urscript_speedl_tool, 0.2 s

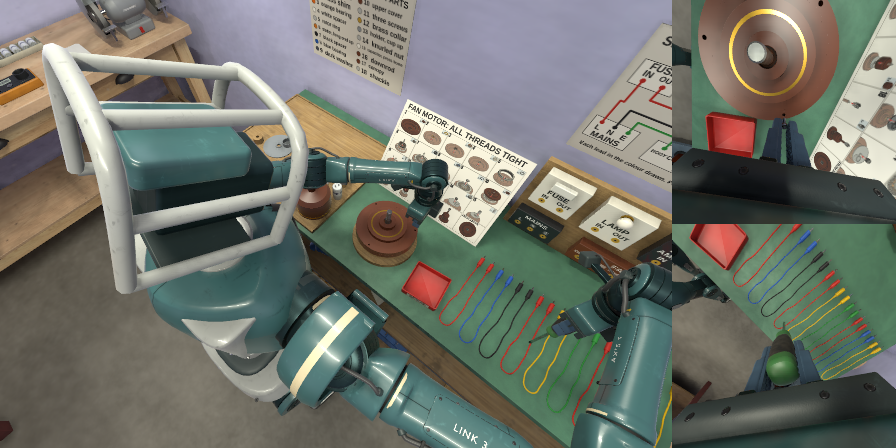R 440 656 154, 0 100 0, 94 0 35, 29. L 216 799 489, 0 100 0, 62 0 79, 8. Base. Camera 928, -3 85 52, 100 3 0

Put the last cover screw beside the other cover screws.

speedl(in_tool([0.000, 0.000, 0.000, 0.00, 0.00, 0.00]), a=5) # right
rq_move(254) # right
speedl(in_tool([0.090, -0.011, -0.098, 0.00, 0.01, 0.21]), a=5) # left
rq_move(242) # left
set_base([0.000, 0.000, 0.00])
